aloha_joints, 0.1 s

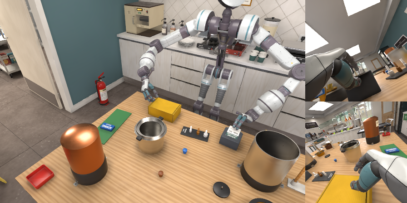R joints 49 53 -52 86 101 -33 15, 738 -237 157, -5 74 -67, 100 7 0, 39, tips 21 29 154, 29 88 155, 6 88 155. L joints 39 64 -81 93 -90 -64 158, 633 386 83, 90 -18 -40, -40 0 -92, 26, tips 21 -35 153, 30 -81 154, 6 -81 155. Torso joints 556. Base. Camera 1755 476 1000, -66 -48 -58, -58 81 0
[0.674, 1.116, -1.409, 1.620, -1.565, -1.112, 2.761, 0.22, 0.021, -0.035, 0.153, 0.030, -0.081, 0.154, 0.006, -0.081, 0.155, 0.852, 0.929, -0.900, 1.507, 1.758, -0.584, 0.261, 0.32, 0.021, 0.029, 0.154, 0.029, 0.088, 0.155, 0.006, 0.088, 0.155, 0.556, 0.000, 0.000, 0.000]

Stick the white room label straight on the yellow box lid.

[0.674, 1.124, -1.406, 1.632, -1.560, -1.109, 2.755, 0.16, 0.022, -0.039, 0.153, 0.030, -0.080, 0.154, 0.006, -0.079, 0.154, 0.852, 0.929, -0.900, 1.507, 1.758, -0.584, 0.261, 0.24, 0.021, 0.034, 0.154, 0.029, 0.082, 0.155, 0.006, 0.082, 0.155, 0.556, 0.000, 0.000, 0.000]
